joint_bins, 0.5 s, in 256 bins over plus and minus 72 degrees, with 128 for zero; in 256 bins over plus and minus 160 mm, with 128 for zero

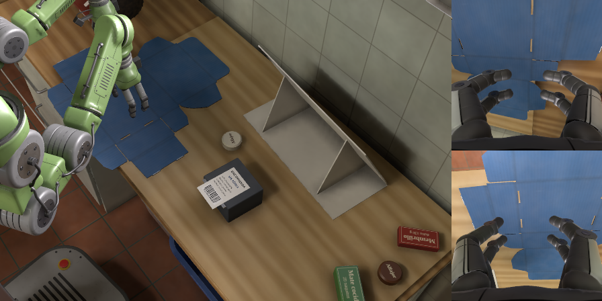R joints -24 -6 78 44 66 -155 11, 489 -10 124, 0 -1 -100, 17 98 -1, 76, tips 18 -46 147, 18 46 147, -18 46 147, -18 -45 147. L joints 5 19 68 17 62 -134 -52, 605 195 115, -3 -21 -98, 17 96 -21, 46, tips 18 31 131, 18 -30 131, -18 -30 131, -18 31 131. Torso joints 756. Base. Camera -60 -896 1298, 42 40 -82, 68 -73 0

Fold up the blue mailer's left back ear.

128 130 127 127 128 128 128 153 128 128 128 128 128 128 128 128 128 128 128 128 129 129 126 128 128 128 127 93 128 128 128 128 128 128 128 128 128 128 128 128 128 136 143 130
